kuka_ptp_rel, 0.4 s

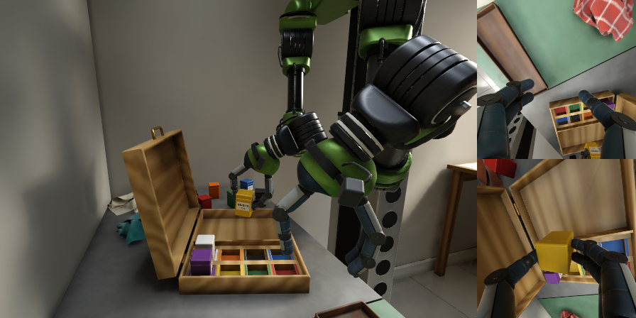R joints -67 16 91 -64 -103 -103, 399 148 150, 33 -19 -93, -82 44 -38, 42, tips 0 -30 145, 12 29 147, -12 30 147. L joints 53 8 117 48 -109 121, 396 490 203, 8 -5 -100, 86 -49 9, 69, tips 0 43 145, 12 -42 146, -12 -43 146. Torso joints 676. Base. Camera 579 753 399, -25 -94 -22, -97 26 0

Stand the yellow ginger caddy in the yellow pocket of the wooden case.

R: PTP_REL {A1 0.56, A2 9.47, A3 -17.75, A4 1.62, A5 11.73, A6 3.27}
R: GRIP(27.7)
L: PTP_REL {A1 -0.03, A2 -0.04, A3 0.09, A4 -0.01, A5 -0.01, A6 0.04}
L: GRIP(69.3)
